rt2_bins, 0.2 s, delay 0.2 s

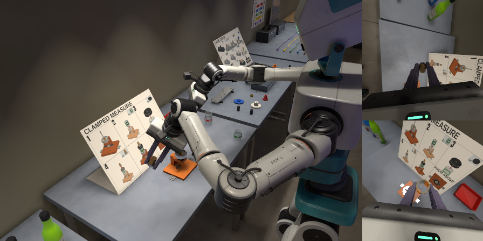R 585 75 215, 48 29 -83, 51 -86 0, 41. L 538 356 213, 46 10 -88, 88 11 47, 24. Base. Camera 64 990 871, 41 -74 -53, -88 -47 -3

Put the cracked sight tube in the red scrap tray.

0 149 97 126 127 127 115 183 128 128 128 128 128 128 255 128 128 128
